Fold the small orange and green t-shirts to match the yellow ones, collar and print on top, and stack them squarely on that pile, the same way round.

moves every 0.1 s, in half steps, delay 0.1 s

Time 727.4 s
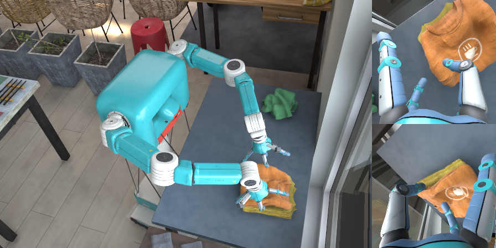C548 R535806419526596507504492600048t500469623i596500608m500531623r404500608e450742419 L549806467524596486494488401048t500531623i592500612m500470624r403500608e522751545

R509498514499502503500t500512500m500487500 L494498502498502501500t500488500m500512500
R512498517497504503500t500504499m500493498r500500501 L494500502t500495498m500508497r501500501
R516498522497504503500t500514493i496500503m500479489r503500503 L494500500498502501500t500485493i502500498m500522489r504500503
R517502524497502503500t500504498i500500501m500493497r501500501 L494502500t500496499i504500496m500507498r501500501
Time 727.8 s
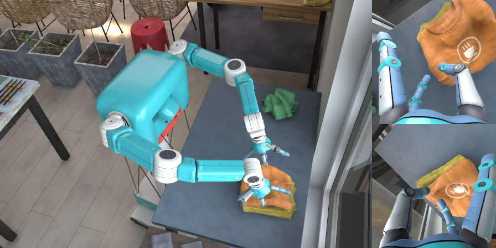C548 R538807421525597505506493600023t500481622i596500608m500517623r403500608e453743422 L548806467523596485493487401022t500519622i592500612m500483622r404500608e523751546

R517504524495502504500t500511495i497500503m500484492r502500502 L494506500498504501500t500489495i502500498m500515492r503500503
R518504523496504506500t500514492i496500503m500481487r503500503 L494508500t500505504i505500496m500491505r498500499
R516506522496504506500t500496502i501500499m500505503r498500498 L492508501499504503500i503500497
R513508519495504504500t500491506m500515508 L491508499
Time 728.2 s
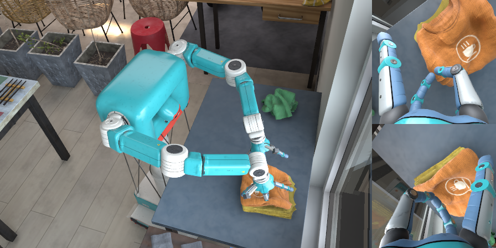C548 R542808426521598502509496600000t500493617i592500612m500501615r407500611e459745429 L547808467522596484491486401007t500512621i592500612m500492619r405500609e523752546

R511508513495504504500 L494510500498504501500i503500497
R508508510495504504500 L496512499i502500498r499500499
R504512507495504504500 L498512501498502501500i505500496
R503514503 L497514499
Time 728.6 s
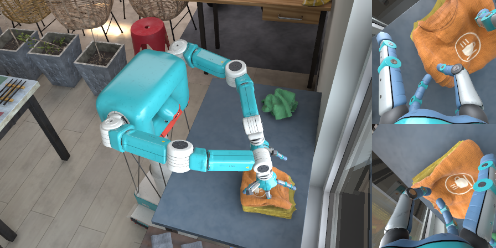C548 R544810429518598498511500599019t500484623i595500609m500516623r404500608e463747435 L546811466521596483488485402019t500516623i592500612m500484623r405500609e524753547

R503518501496502501500 L497518499
R501520502494502502500 L497520499
R501524502494502502500 L497522499
R500524500494500500500 L497522499
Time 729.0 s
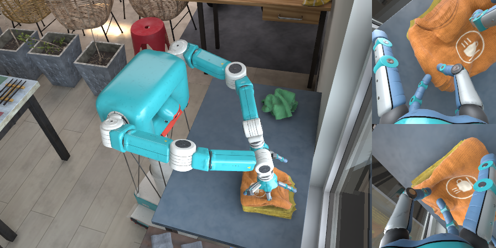C548 R545815429516599494513504599019t500484623i596500609m500517623r404500608e465750438 L546815466521596482488484402019t500516623i596500609m500484623r405500610e523756546

R499524498494500500500 L497524499
R498522494 L497522497
R496522489496502501500 L497522497
R494520487496500501500 L499520496
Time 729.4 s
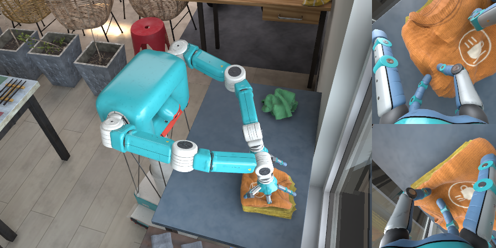C548 R545821428516598491513507599019t500484623i596500609m500517623r404500608e466754440 L546821465521596482488484402019t500516623i596500609m500484623r405500610e522759545

R495514485 L499514496
R494508483497500499500 L497506497
R495506485 L497502497
R495504485 L499500496
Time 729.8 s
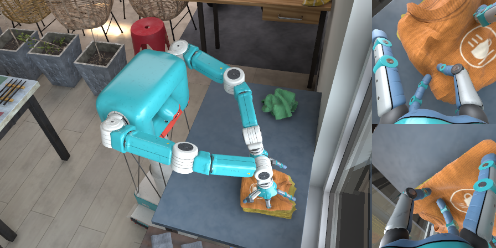C548 R544824424515598489514509599020t500484623i596500608m500517623r404500608e466757440 L545824464521596482488485402019t500516623i596500609m500484623r405500610e521761544

R497502491 L499500496
R499498490
hold
hold
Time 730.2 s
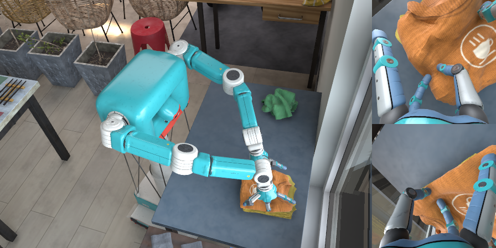C548 R544825422516598489514509599020t500484623i596500608m500517623r404500608e465758439 L545825464521596482488485402019t500516623i596500609m500484623r405500610e520762543

hold
Rm500499501
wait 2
Rm500499500
R498498501
Rm500499499
hold
R498496501 L498496501
R498488501 L498486501
R498476501502500499500 L499474503
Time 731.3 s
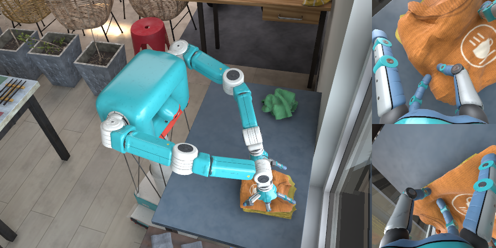C548 R544825422516598489514509599019t500484623i596500608m500517623r404500608e465758439 L545825464521596482488484402019t500516623i596500609m500484623r405500610e520762543

R496460501e497468491 L499462503
R494450500502500499500 L498454505
R489448499504502501500 L496450508501500502500
R487450500507504502500m500501500 L492448509503500503500
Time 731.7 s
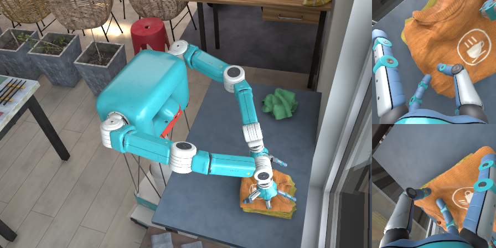C548 R544818422516598490513508599019t500484623i596500608m500516623r404500608e464752437 L545818464521596482488484402019t500516623i596500609m500484623r405500610e521758544

R483452499507504502500 L489452510504500505500
R476452498507504502500 L484452514504500505500
R472452497506504500500 L478454516504500505500
R467456496506504500500 L479456518503500503500
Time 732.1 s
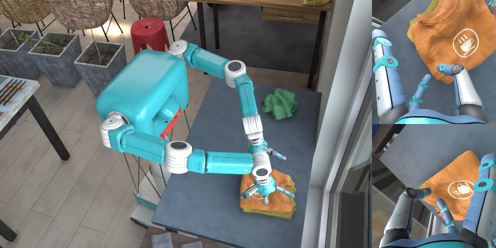C548 R540808422515599494516503599020t500484623i596500608m500517623r404500608e461745432 L543808466518597484488486402019t500516623i596500609m500484623r405500610e523752546

R472464497505504502500 L480466515503500503500
R478476497 L486476513
R489486499 L490486508501500502500
hold
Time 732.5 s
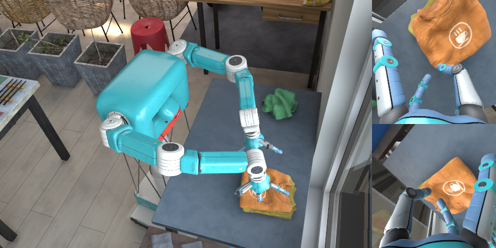C548 R534801421513599497519500598020t500484623i596500608m500517623r404500608e456739426 L539801469516598486489488401019t500516623i596500609m500484623r405500610e525748548

L498496501
hold
R498498501502502499500t500495500m500504500 Lt500504500m500496500
R498498501502504499500t500487500m500512500 L498498501500502500500t500513500m500487500
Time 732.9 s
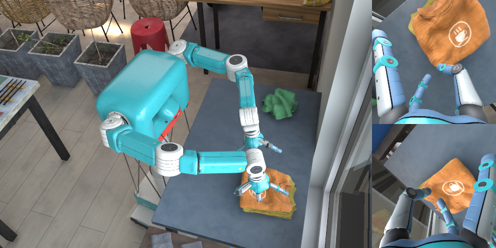C548 R534801421513599497519500598020t500484623i596500608m500517623r404500608e455739426 L539800470515598486489488401019t500516623i596500609m500484623r405500610e525748549

R497498499502506499500t500483500m500517500 L499498503499506498500t500518500m500482500
R497496499504508501500 L500498506499510498500t500514500
R497496497504510501500t500493500 L501498508499512498500
R497498497504512501500 L501498508499514498500
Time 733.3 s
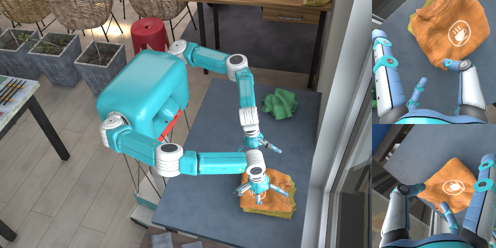C548 R534801420513599499523498597049t500468623i596500608m500531623r404500608e455739426 L539801470515598485485488402050t500533623i596500609m500469623r405500610e526748550

R496498495507514502500 L499498509499516498500
R496498495509516501500 L501498510497518497500
R496500495509518501500e498502501 L501500510497520497500
R494502494509522501500 L500502513497524497500
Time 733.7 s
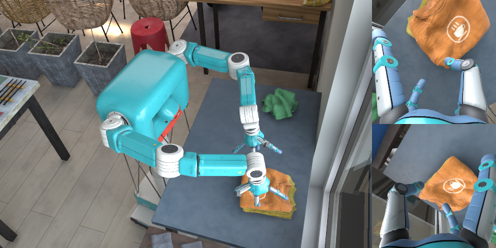C548 R534801419513599502533494594055t500466623i596500608m500535623r404500608e455740425 L539801472515597483473487405056t500535623i596500609m500465623r405500610e528748553

R494500494511524501500 L500502513497526497500
R493502492511526502500 L502502512496528495500
R495504491511526502500 L502502512498528494500
R496504493511526502500 L503504514498530494500
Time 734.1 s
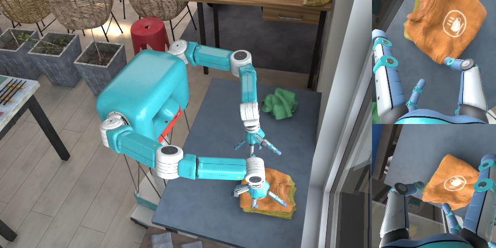C548 R533802418512599508549487586056t500466623i596500608m500535623r404500608e455741425 L540802474514596478455486412056t500535623i596500609m500465623r405500610e531749558

R496504495513526502500 L502504512496530495500
R494504494513526502500 L501504510497530497500
R494504494511526501500 L501504510497530497500
R496504493511526501500 L501504508496528495500
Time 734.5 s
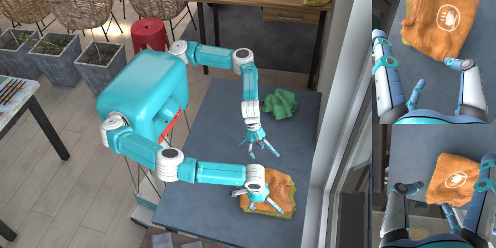C548 R532804416513598515565480573056t500466623i596500608m500535623r404500608e455744424 L541803476512596473436486424056t500535623i596500609m500465623r405500610e533750562

R494506496513526502500 L501504508496528495500
R494506496513526502500 L500506506496530495500
R496506495511526502500e499504498 L499506504496530495500
R497506497513526506500 L499506504497528492500
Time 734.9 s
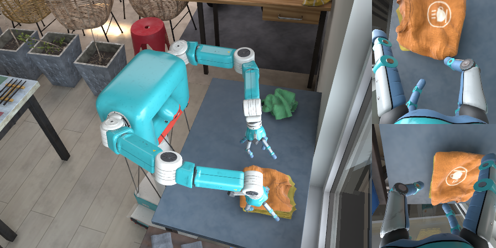C548 R531805415515597521578475557056t500466623i596500608m500535623r404500608e453746422 L541805478509594468421487440056t500535623i596500609m500465623r405500610e535752566

R496506499513526508500 L499506504497528491500
R493510498513526508500 L499510504497528491500
R495510498511524509500 L501510504495528491500
R495510498511524509500 L501510504494528489500
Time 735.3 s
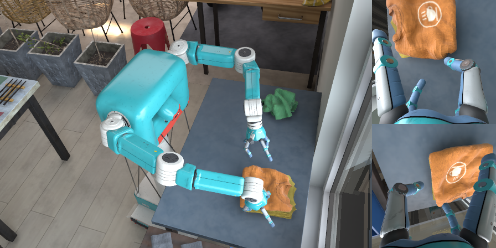C548 R531807414515595527589475538056t500466623i596500608m500535623r404500608e454748422 L541807478507593465409491459056t500535623i596500609m500465623r405500610e536754569

R495512498511524509500 L501510504496528489500
R494512496513526508500 L499512503497528491500
R495514498513526508500 L499514503495528491500
R496514499513524508500 L501514504495528491500
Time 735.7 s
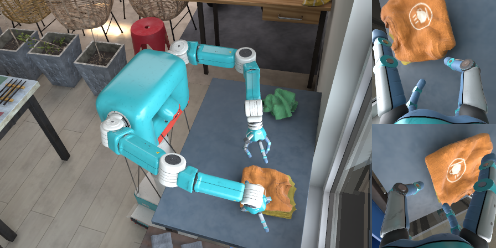C548 R530810414514593533596479519056t500466623i596500608m500535623r404500608e455752424 L542810478506592460402497479056t500535623i596500609m500465623r405500610e537756571

R496514499511524509500 L501516504497528491500
R496516499511526509500 L501516502496528489500
R496518499513526508500 L500518500494528489500
R496518499513524506500 L501518502495526491500
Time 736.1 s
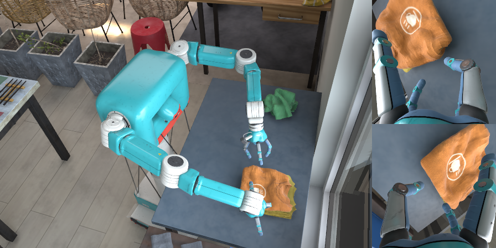C548 R529814414515591539599484498056t500466623i596500608m500535623r404500608e457757426 L542814479504590457400504501056t500535623i596500609m500465623r405500610e537759574

R496522501511522507500 L500520500497524492500
R498526501506514504500 L497526499498516494500
R499532504 L497532497
R498536507 L499534496
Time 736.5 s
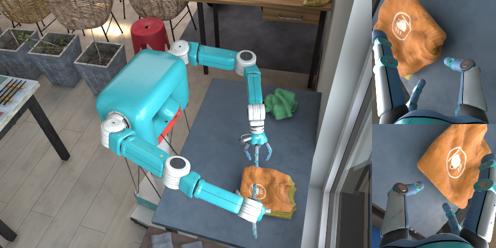C548 R529820413518588543598489482056t500466623i596500608m500535623r404500608e458762428 L542820479501589454402510518056t500535623i596500609m500465623r405500610e537763574

R499534509 L496534493
R499524509 L495524491
R499510511 L497512491
R501502510e494502489 L495502487
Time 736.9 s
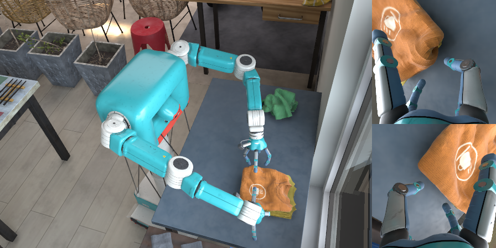C548 R529827415518588543598489482056t500466623i596500608m500535623r404500608e460767431 L542827477501589454402510518056t500535623i596500609m500465623r405500610e536767572

R501500510e489498480 L494500481
R502498512e487494479 L494496477
R501496515e491492480 L495496479
R501496515 L495496480
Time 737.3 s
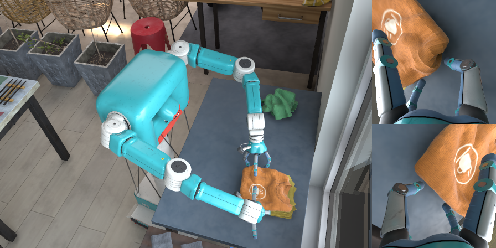C548 R530828417517589543598490482056t500466623i596500608m500535623r404500608e458767428 L541828473501589454402510518056t500535623i596500609m500465623r405500610e534768569

R499496511 L496498482
R499496511 L495496487
R499496509 L497496491
hold
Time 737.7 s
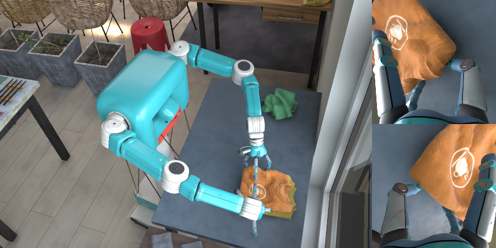C548 R530828420517589543598489482056t500466623i596500608m500535623r404500608e456765425 L541828469501589454402510518056t500535623i596500609m500465623r405500610e533768565

hold
L500498500
hold
hold
R496496493 L499496511
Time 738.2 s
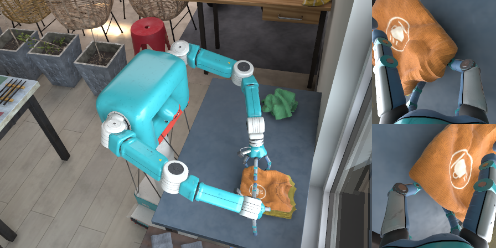C548 R530828420517589543598489482055t500466623i596500608m500535623r404500608e456765425 L541828468501589454402510518056t500535623i596500609m500465623r405500610e532769564

R491496486497500499500 L501496523
R487496479495500498500 L503494533
R483492474494500496500 L502490537
R482480477492500496500 L502478537
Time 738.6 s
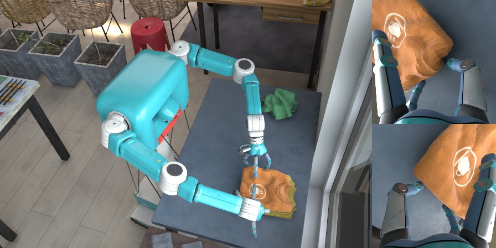C548 R529828417518589542598488482056t500466623i596500608m500535623r404500608e454765423 L541827472501589454402510518056t500535623i596500609m500465623r405500610e534768568

R482466483493500498500 L503466533
R483448489494500500500 L501450527
R485438493492500501500 L497442522500498500500
R485438499490494501500 L494444519503490503500
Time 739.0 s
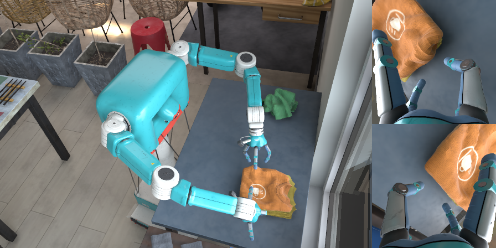C548 R525822413519591537598486483056t500466623i596500608m500535623r404500608e448759416 L542821479501589454402510517056t500535623i596500609m500465623r405500610e537764575

R484446503488488502500 L494452519508480506500
R486452507485486501500e490456495 L491458518511474507500e501482497
R486454507485484501500e491454499 L491458518511472509500e500472500
R485454511485482501500e490462497 L489460517511472509500
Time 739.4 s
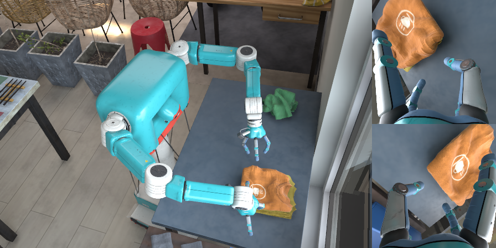C548 R522810413516594530599486491056t500466623i596500608m500535623r404500608e444749413 L541811483504591458400507505056t500535623i596500609m500465623r405500610e538758577

R484458514485482501500e490466497 L491460516511472507500
R482460517485482501500 L486466515511472509500
R483462518485482501500 L486468513511472509500
R486466520486484503500 L487472511509474508500
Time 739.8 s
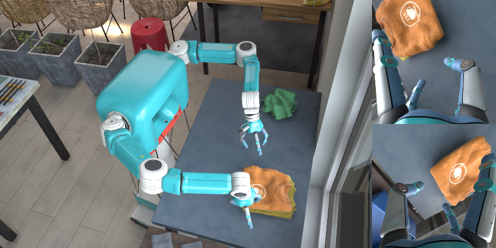C548 R519802416512597522599486506056t500466623i596500608m500535623r404500608e441741412 L539803487506594467401501484056t500535623i596500609m500465623r405500610e538751576

R486472520488486502500 L486478509508478506500
R489478518492490501500 L490484508506484504500
R492486513494492500500 L491488505506490504500
L494492502503494503500
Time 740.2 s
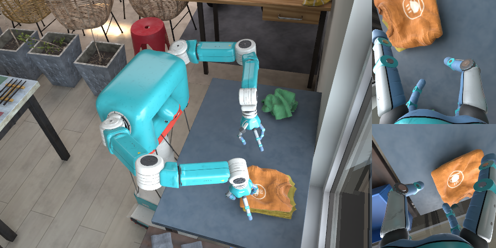C548 R517796419510599514598488517056t500466623i596500608m500535623r404500608e440735412 L536799489506596473405497468056t500535623i596500609m500465623r405500610e537747575

R499496503
R498496501
hold
hold
B497500495
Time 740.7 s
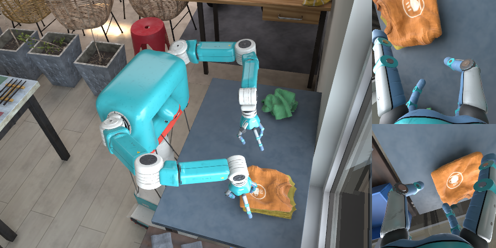C548 R516795420509599513598488519056t500466623i596500608m500535623r404500608e439735412 L536798489506597475406496465056t500535623i596500609m500465623r405500610e537747574

B492500486
B487500474
L494494500 B481500463
R496498500 B476499453
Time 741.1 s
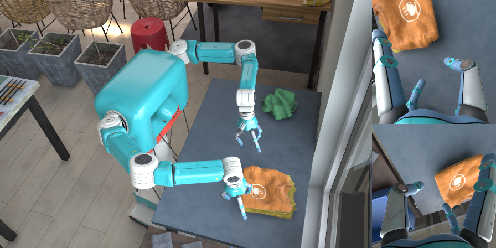C548 R510796419510599513598488515056t500466623i596500608m500535623r404500608e432735413 L532798487505597475405496469056t500535623i596500609m500465623r405500610e536747572

B471498443
L498498501 B467497431
R496496502 L496496500 B464497418
R496496500 B461496406
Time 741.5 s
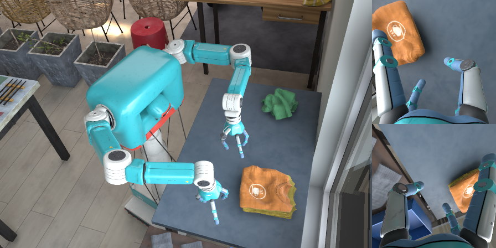C548 R485796417511599512599488504056t500466623i596500608m500535623r404500608e408735420 L515798482502597474402496480056t500535623i596500609m500465623r405500610e529747566

B458495398
R497496499 B457494394
L498498501 B458492394
B459490395
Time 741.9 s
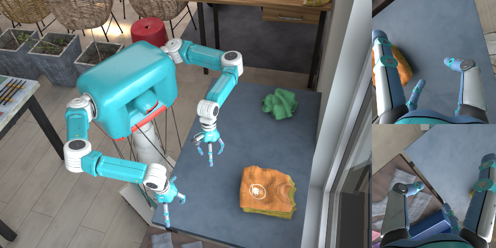C548 R443795417513599509598488483056t500466623i596500608m500535623r404500608e369735437 L487798474496597475400497501056t500535623i596500609m500465623r405500610e519747553

L501500499500502500500 B460488395
L500498500 B462486398
B465484404
B467482408
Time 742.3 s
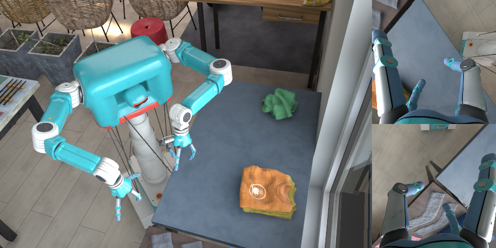C548 R402795426515599506592488462056t500466623i596500608m500535623r404500608e335735461 L457798472491597476403497524056t500535623i596500609m500465623r405500610e506747541

B470480415
L502498501 B474478424
B479476433
R503500499 B484475443
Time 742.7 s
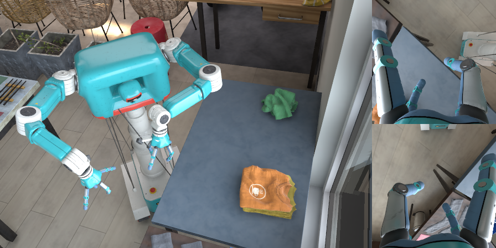C548 R374795437516599503584488447056t500466623i596500608m500535623r404500608e313735484 L435798474487597478408497540056t500535623i596500609m500465623r405500610e495747534

B490474453
R502498501 L502498501
B498471485
R503500497 L503498499500498500500 B498470511
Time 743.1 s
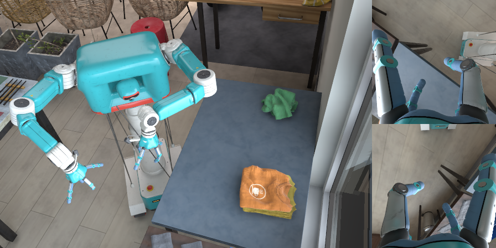C548 R357795443516599501578488438056t500466623i596500608m500535623r404500608e302735496 L423798473484597479413497550056t500535623i596500609m500465623r405500610e489747526

R510496502 L507496503 B498469523
B497470527
B497472532
L502498501 B497473537
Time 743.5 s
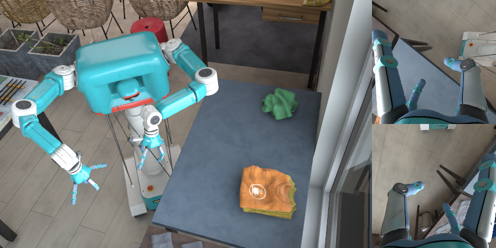C548 R366795441516599502581488442056t500466623i596500608m500535623r404500608e307735491 L429798475486597478410497544056t500535623i596500609m500465623r405500610e492747532

B498474544
R503498504 B498476551
L499498502 B498478558
R502498501 B498480563
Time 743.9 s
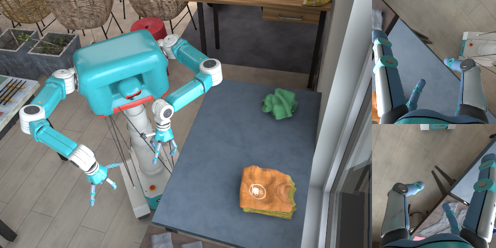C548 R384796440515599504588488453056t500466623i596500608m500535623r404500608e320735482 L443798482489597477405497532056t500535623i596500609m500465623r405500610e497747547

L502498501 B498483566
B499485570
R502496501 B499488574
B500490579
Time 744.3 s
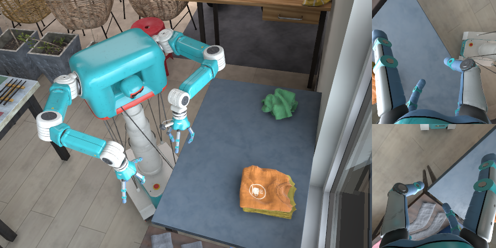C548 R412796444514599507595488472056t500466623i596500608m500535623r404500608e341735472 L461798496494597475401497513056t500535623i596500609m500465623r405500610e502747571

L503498503 B500493582
R500498500 L501498502 B501496583
B502499584
B502502584
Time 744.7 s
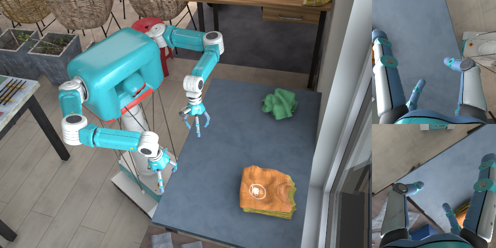C548 R445795454512599510599488495056t500466623i596500608m500535623r404500608e368735465 L480798517500597474401497489056t500535623i596500609m500465623r405500610e502747599

B502505585
R501498502 B503508582
B503511577
B502514572
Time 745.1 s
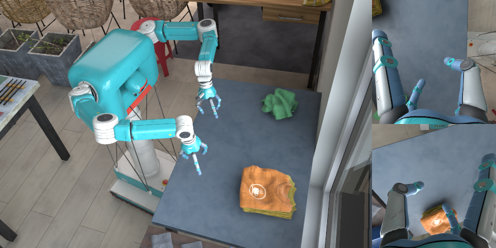C548 R476795473509599513597488520056t500466623i596500608m500535623r404500608e400735464 L495798542506597475407497464056t500535623i596500609m500465623r405500610e495747627

B501517566
B501520560
B500523556
B499525551
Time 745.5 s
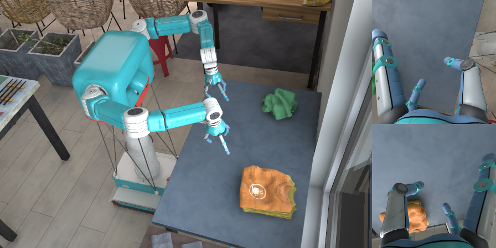C548 R500795494506599515591488540056t500466623i596500608m500535623r404500608e427735469 L503798565511597477416497445056t500535623i596500609m500465623r405500610e485747648

R498496498 L498498500 B499527548
B500529548
B501531542
R500500500 B501533533
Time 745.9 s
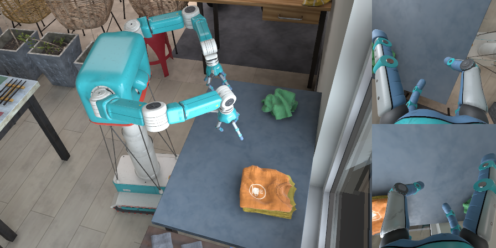C548 R512795510504599516584488553056t500466623i596500608m500535623r404500608e444735475 L505798581515597479425497434056t500535623i596500609m500465623r405500610e476747661

B502534526
R492494497 B503535524
B505536513
L502500498
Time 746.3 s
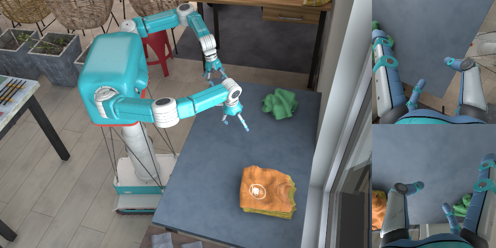C548 R517795519503599516580488559056t500466623i596500608m500535623r404500608e452735479 L505798590516597480430497428056t500535623i596500609m500465623r405500610e469747667

hold
R494496497
hold
hold
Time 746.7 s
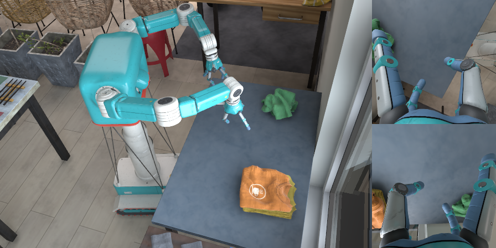C548 R518795520503599516580488559056t500466623i596500608m500535623r404500608e452735479 L505798590516597480430497428056t500535623i596500609m500465623r405500610e470747667

hold
hold
B500500500
B503500507
